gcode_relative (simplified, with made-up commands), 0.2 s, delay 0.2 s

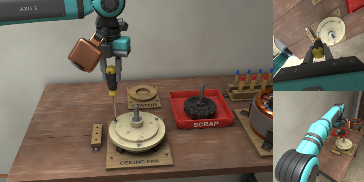R 542 281 229, 0 -7 -100, 100 10 0, 31. Camera 841 -394 639, -26 80 -53, 95 30 -3

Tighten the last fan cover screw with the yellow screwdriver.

G91 G1 X-0.7 Y-0.4 Z1.9 A0.0 B0.1 C11.0 S21.7
